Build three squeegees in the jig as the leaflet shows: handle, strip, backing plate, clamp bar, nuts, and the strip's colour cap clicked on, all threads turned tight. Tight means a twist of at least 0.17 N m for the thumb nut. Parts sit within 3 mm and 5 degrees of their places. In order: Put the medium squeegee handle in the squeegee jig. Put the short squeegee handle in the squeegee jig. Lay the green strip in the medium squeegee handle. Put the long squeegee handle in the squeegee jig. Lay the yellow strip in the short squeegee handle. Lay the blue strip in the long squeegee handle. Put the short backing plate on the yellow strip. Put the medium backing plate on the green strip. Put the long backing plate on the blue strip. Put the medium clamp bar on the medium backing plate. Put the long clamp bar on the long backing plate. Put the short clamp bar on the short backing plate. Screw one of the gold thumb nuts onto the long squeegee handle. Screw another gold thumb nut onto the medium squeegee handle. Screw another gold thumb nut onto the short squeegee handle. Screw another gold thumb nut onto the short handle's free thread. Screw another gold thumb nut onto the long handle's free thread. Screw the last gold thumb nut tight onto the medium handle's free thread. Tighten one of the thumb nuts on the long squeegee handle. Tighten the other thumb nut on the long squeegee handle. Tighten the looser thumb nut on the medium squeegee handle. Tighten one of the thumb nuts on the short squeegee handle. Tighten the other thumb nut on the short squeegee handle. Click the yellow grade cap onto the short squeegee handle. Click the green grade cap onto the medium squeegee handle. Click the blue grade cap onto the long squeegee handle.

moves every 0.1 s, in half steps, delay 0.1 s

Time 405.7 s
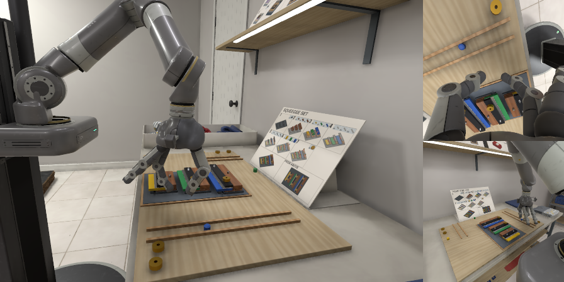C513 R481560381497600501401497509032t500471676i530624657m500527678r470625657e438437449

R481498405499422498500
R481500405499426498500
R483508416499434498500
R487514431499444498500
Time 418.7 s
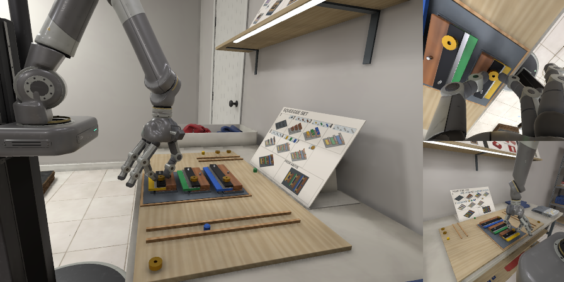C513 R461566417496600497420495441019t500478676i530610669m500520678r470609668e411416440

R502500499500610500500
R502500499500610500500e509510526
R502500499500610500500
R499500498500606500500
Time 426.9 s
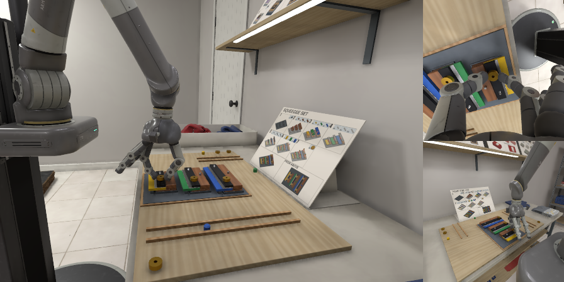C513 R462566417495600500401495510020t500476676i530618663m500520678r470619662e409416407

R500500500500510500500
R500500500500552500500
R500500500500594500500
R500500500500608500500i500501499r500499501
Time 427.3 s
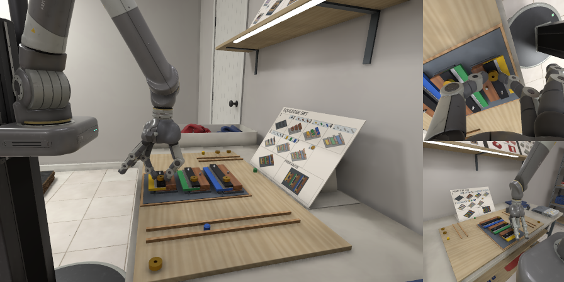C513 R462566417495600501404495527019t500477676i530612667m500520678r470617663e409416408

R500500500502610499500
R499500498502612499500
R499498498500612500500i500499500
R500498500500608500500
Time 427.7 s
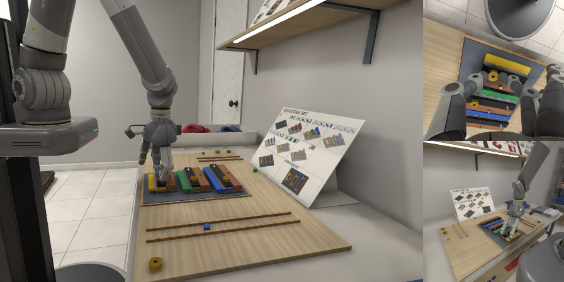C513 R462566417498600505458495590019t500477676i530613666m500520678r470617664e408415411

R500500500500606500500i500498501
R500500500500604500500
R500500500500600500500
R500500500500598500500
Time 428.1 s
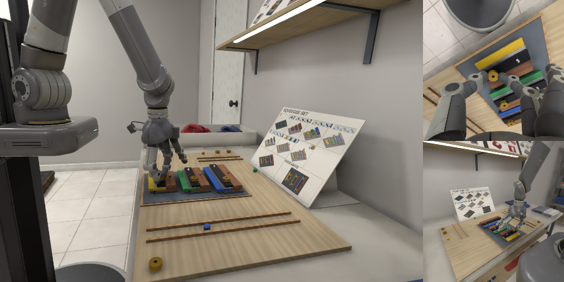C513 R462566417502600504538495592019t500477676i530611667m500520678r470616664e407414417

R500500500500598500500
R500500500500598500500
R500500500500596500500
R500500500500596500500
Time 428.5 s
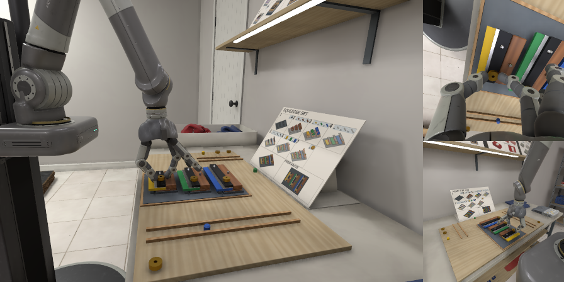C513 R462566417505600502591495540019t500477676i530611667m500519678r470616664e406413422

R500500500500596500500
R500500500500596500500
R500500500500596500500
R500500500500598500500
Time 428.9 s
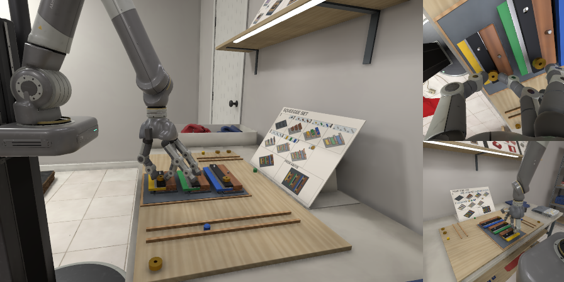C513 R462566417505600498594495467019t500477676i530611667m500519678r470616664e406413427

R500500500500600500500
R502500499500604500500
R503498500500606500500
R500498500500608500500
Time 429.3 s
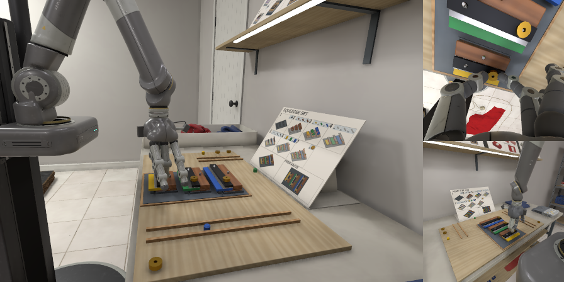C513 R462566417502600496544495410019t500477676i530611667m500519678r470616664e408414433

R500500500500610500500
R500500500500612500500
R500500500498612501500
R500500500498610501500
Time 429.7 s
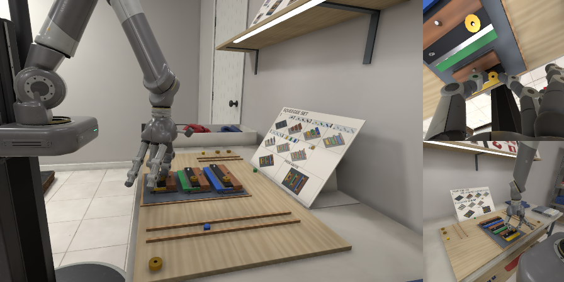C513 R462566417498600496461496408019t500477676i530611667m500519678r470616664e410416440

R500500500500610500500
R500500500500610500500
R500500500500610500500
R500500500500612500500
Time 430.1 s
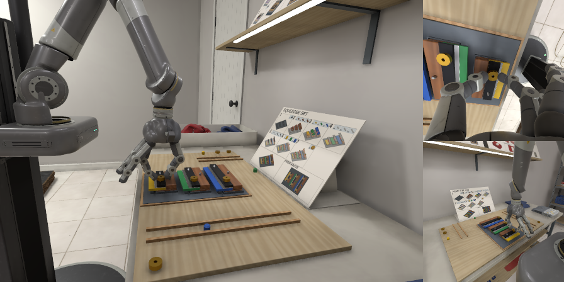C513 R462566417495600499405495470019t500477676i530611667m500519678r470616664e412419448

R500500500500610500500
R500500500500610500500
R500500500500596500500
R500500500500572500500
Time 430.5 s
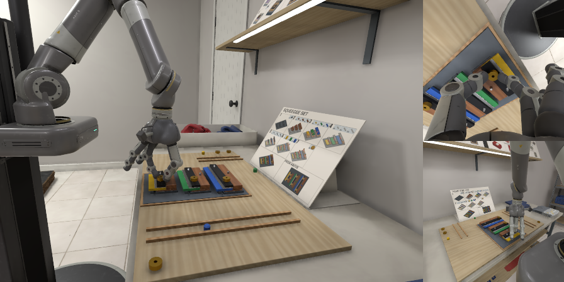C513 R462566417496600503415495553019t500477676i530611667m500519678r470616664e414423458

R500500500500556500500m500496499
R499500498500550500500e509526543
R499500498500544500500e513542565
R500500500500524500500
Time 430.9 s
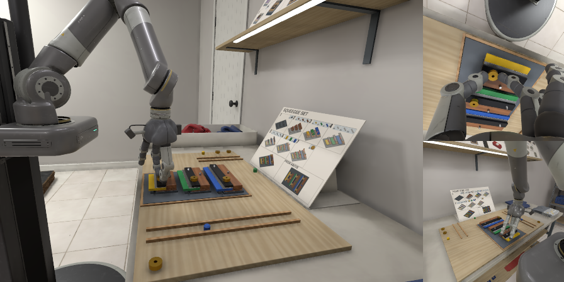C513 R462566417498600505451495587019t500477676i530611667m500520678r470616664e416428467

hold
R500500500500500500500
hold
R500500500
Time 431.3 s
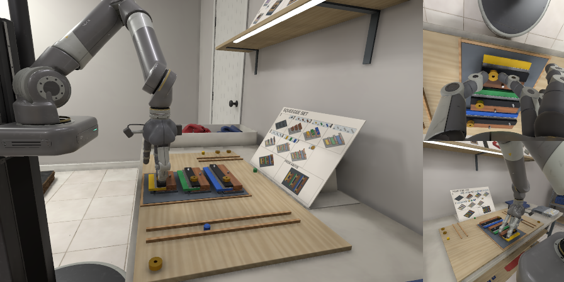C513 R462566417498600505461495592019t500477676i530611667m500520679r470616664e417432472

Rt500503499m500497499
R500502500500498500500t500501500m500499500e503510510
Rt500499500m500501500e503514515
R500500500t500497500m500502500
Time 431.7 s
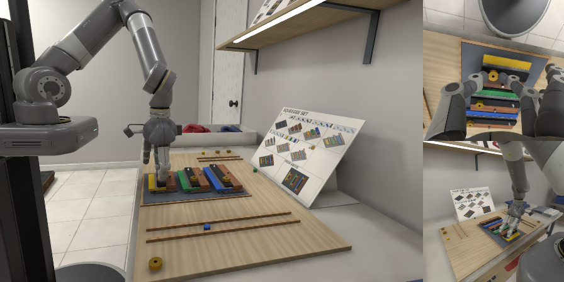C513 R462566417498600505460495592020t500477676i530611667m500520679r470616664e417433473

R500500500500488500500t500496500m500504500e502504503
R500500500500456500500t500494500i500502499m500506500r500501499
R500500500500428500500t500497500i500507495r500504496
R499500498500410500500i500510493m500503500r500506495
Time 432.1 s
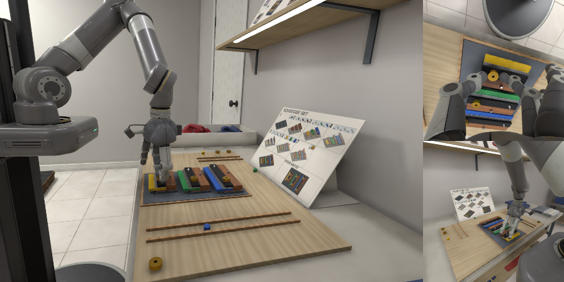C513 R462566417498600504446495584027t500473676i530611667m500524679r470616664e417433473

R500500500500398500500i500510493m500500499r500509493
R501500502500394500500i500507494r500509492
R500500500500394500500r500505496e488468447
R500498500500392500500i500503497r500503497
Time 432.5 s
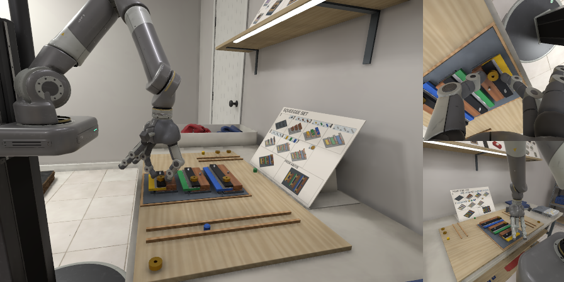C513 R462566417495600502403495524031t500472676i530622659m500526678r470622660e415426463

R500498500500390500500i500505496
R500500500500390500500
R500500500500390500500i500503497
R500500500500390500500
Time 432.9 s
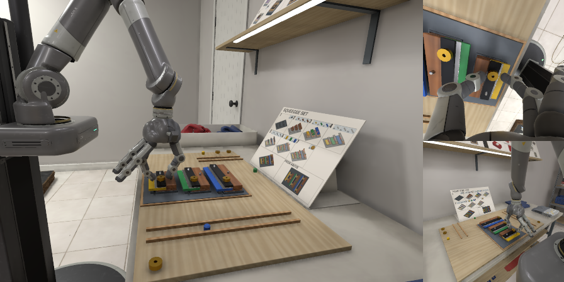C513 R462566417496600498418495442030t500472676i530624658m500526678r470624657e412420452

R498500501500390500500
R498500501500390500500
R500500500500390500500
R500498500500392500500
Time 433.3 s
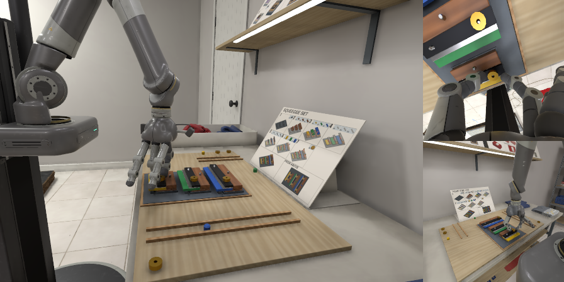C513 R462566417499600495491495401030t500472676i530625657m500526678r470625657e410416442

R499498498500394500500
R499500498500396500500
R500500500500398500500
R500500500500400500500
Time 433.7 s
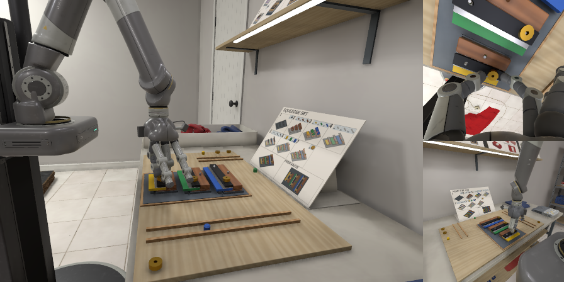C513 R462566417503600496568495426030t500472676i530625657m500526678r470625657e408414434

R499500498500402500500
R499500498501404502500
R500500500501404502500
R500500500500404500500
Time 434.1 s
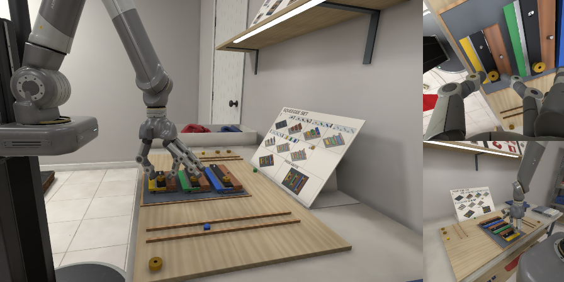C513 R462566417505600499600495494030t500472676i530625657m500526678r470625657e407413427

R500500500500404500500
R500500500500404500500
R500500500500402500500
R500500500501402502500
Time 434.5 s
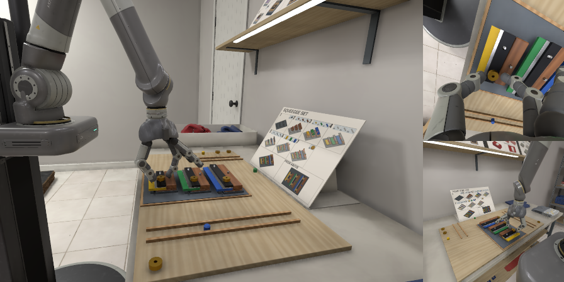C513 R462566417504600502577495564030t500472676i530625657m500526678r470625657e407413422

R500500500501400502500
R502500499500396500500
R500500500500394500500
R500500500500394500500
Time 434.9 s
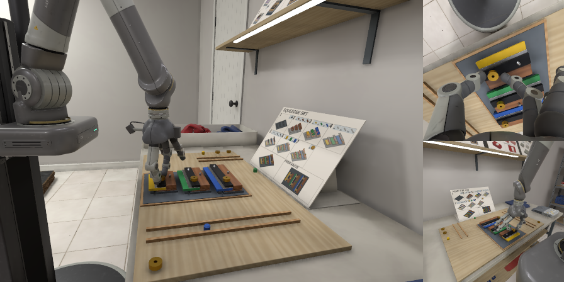C513 R462566417501600505509495600030t500472676i530625657m500526678r470625657e407414416

R502500499500392500500
R500500500500388500500
R498500501500394500500
R500500500500422500500
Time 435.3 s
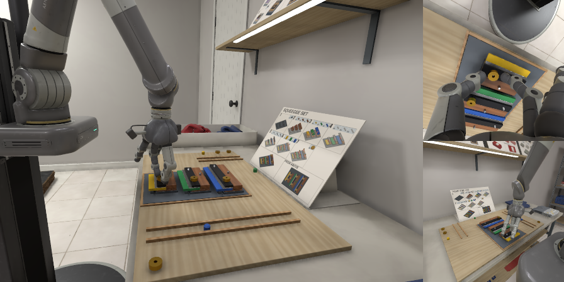C513 R462566417497600504431495572030t500472676i530625657m500526678r470625657e409415412

R500500500500452500500
R500500500500464500500
R500500500500466500500
R500500500500466500500
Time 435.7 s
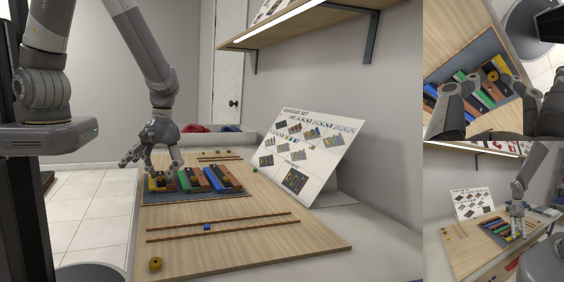C513 R462566417496600502406495533030t500472676i530625657m500526678r470625657e409415410

R500500500500466500500e499504486
R500500500500476500500
hold
hold
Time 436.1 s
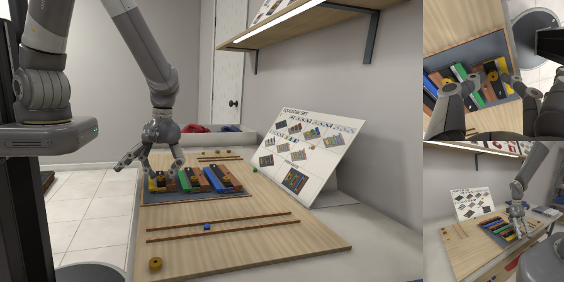C513 R462566416495600501401495510030t500472676i530625657m500526678r470625657e409416407

Rt500503499m500499500
Rt500506499m500496500
hold
Rt500505500m500496500
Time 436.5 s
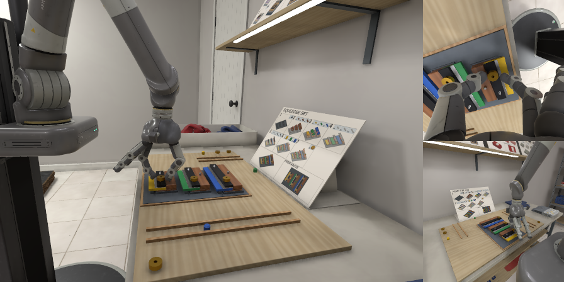C513 R462566417495600501401495510025t500475676i530625657m500524678r470625657e409416407

Rt500499500m500496500
Rt500499500m500496500
Rm500496500
Rt500503499i500499501m500498499r500499501
Rt500505499i500494505m500498499r500494505
Ri500493506m500497499r500493506
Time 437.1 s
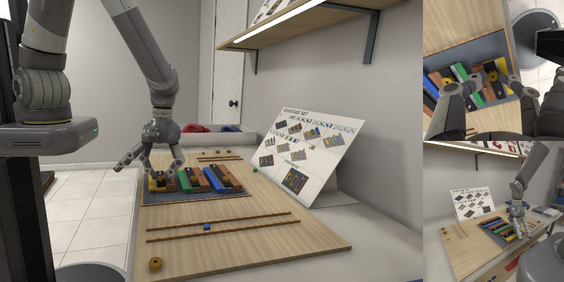C513 R461566417495600501401495510021t500476676i530624657m500520678r470624657e409416407

Ri500492506r500492506
Ri500492506r500492506
Ri500493505r500493505
R500500500500502500500
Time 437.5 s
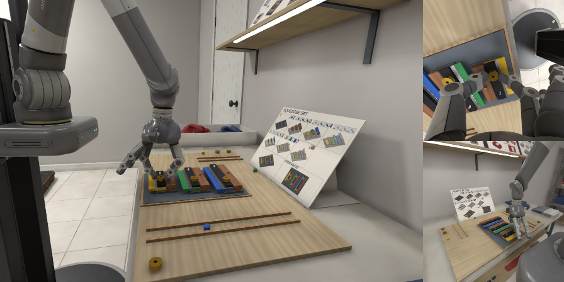C513 R462566417495600501401495510020t500477676i530615665m500520678r470615665e409416407

R500500500500534500500r500497502
R498500501500580500500
R498500501500606500500
R500500500501610502500
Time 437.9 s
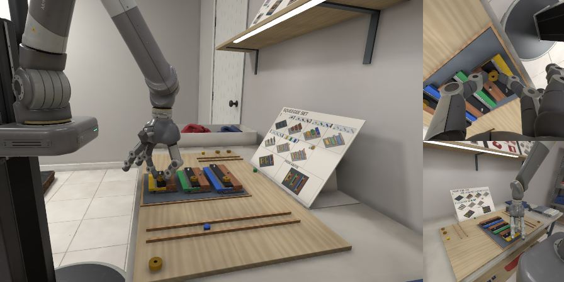C513 R462566417496600502413495548019t500477676i530612667m500520678r470611667e409416409

R498500501501612502500
R498500501500612500500
R498500501500608500500
R498500501500606500500
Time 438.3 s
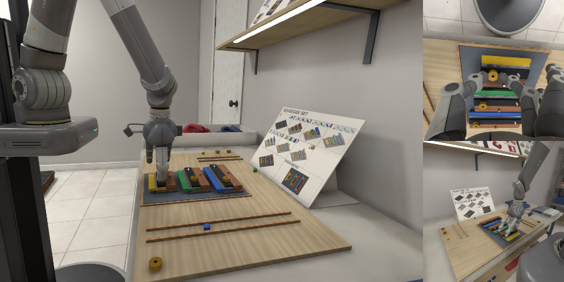C513 R462566417499600505480495598019t500477676i530611667m500519678r470611667e408415413

R501500502500604500500i500499501
R501500502500604500500
R498500501500602500500m500497499
R498500501500598500500t500503499
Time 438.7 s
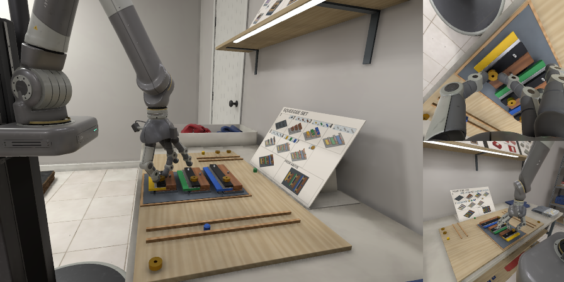C513 R462566417503600504558495582019t500477676i530611668m500519678r470611667e407414418

R501500502500596500500
R501500502500594500500
R501500502500592500500
R500500503500592500500
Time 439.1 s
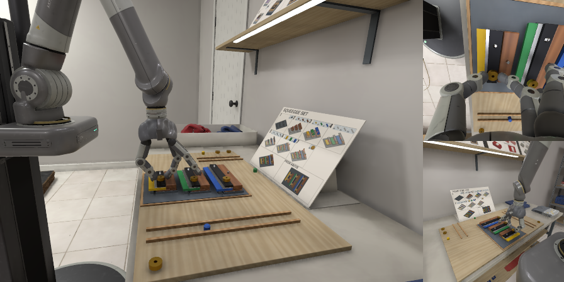C513 R462566417505600501598495521019t500477676i530611668m500519678r470611667e406413423

R501500502500592500500
R500500500500592500500
R500500500500594500500
R501500502500596500500
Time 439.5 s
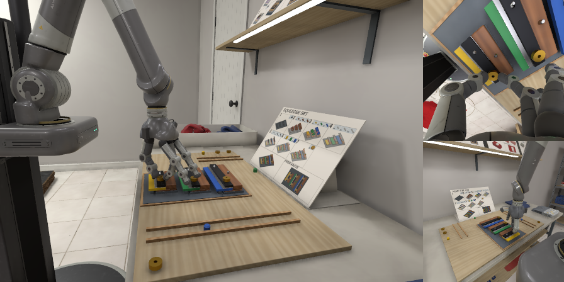C513 R462566417504600498587495451019t500477676i530611668m500520678r470611667e406413428

R501500502500600500500
R500500500500604500500
R500500500500608500500
R500500500498610501500
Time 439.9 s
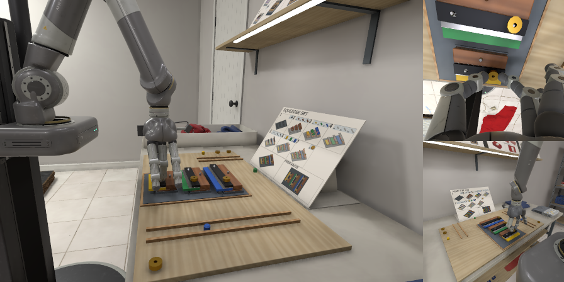C513 R462566417501600496527495404019t500477676i530611668m500520678r470611667e408414434

R500500500498612501500
R500502500500612500500
R500502500500610500500
R500500500500610500500
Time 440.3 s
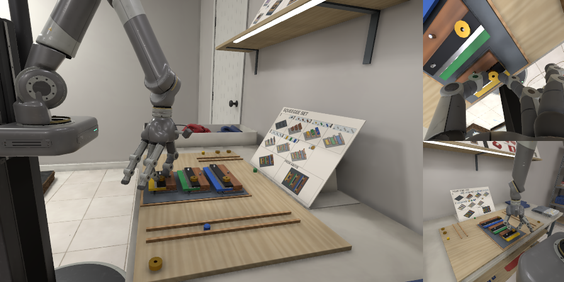C513 R462566417497600496444495418019t500477676i530611668m500520678r470611667e410417442

R500500500500610500500
R500500500500610500500
R500500500500610500500
R500500500500612500500e510516537
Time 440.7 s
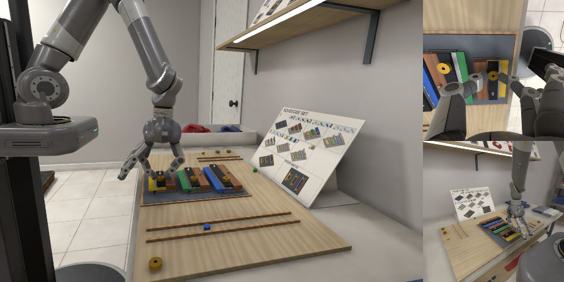C513 R462566417495600500401495489019t500477676i530611668m500520678r470611667e413420450

R500502500500612500500
R500502500500606500500
R500500500500586500500
R498500501500564500500m500495498
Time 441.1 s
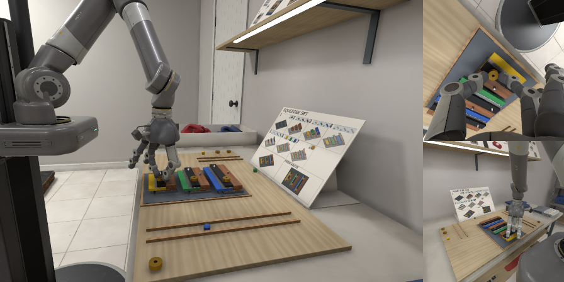C513 R462566417496600504425495566019t500477676i530611668m500520678r470611667e415424460

R498502501500554500500
R497502500501550502500e510538555
R499500498501536502500e512544561
hold
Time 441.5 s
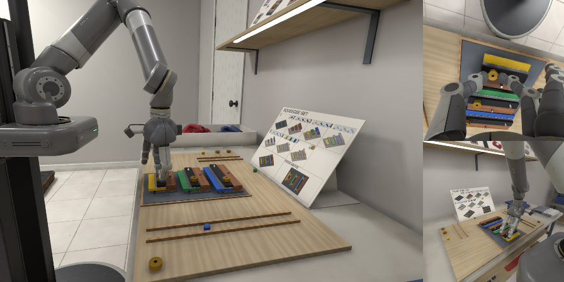C513 R462566417498600505458494591018t500477676i530611668m500519677r470611667e416430469

R500502500500502500500
Rm500498499
hold
Rt500501500m500499500
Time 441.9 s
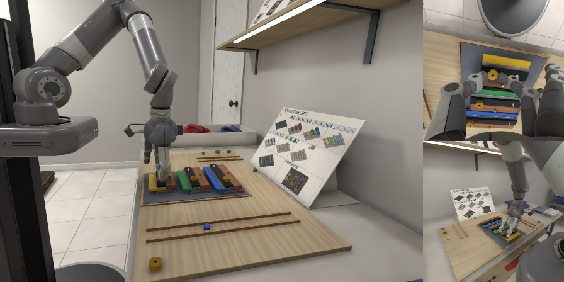C513 R462566417498600505461495592018t500477676i530611668m500518677r470611667e417433473

Rt500499500m500500501
Rt500498500m500501500
Rt500497500m500503500
Rt500496500m500504500
hold
Rt500498500i500503498m500503500r500502498
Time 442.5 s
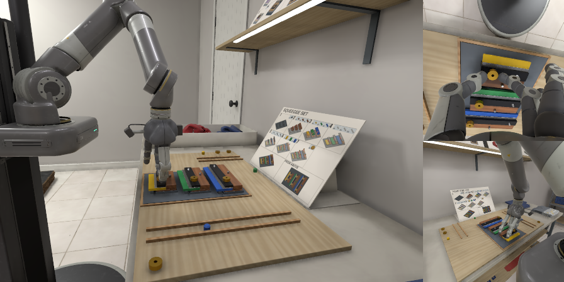C513 R462566417498600505461495592024t500474676i530611668m500521677r470611667e417433473

Ri500508494m500502500r500508495
Ri500510492m500502500r500510493
Ri500510492r500509493
Rm500501501r500505496
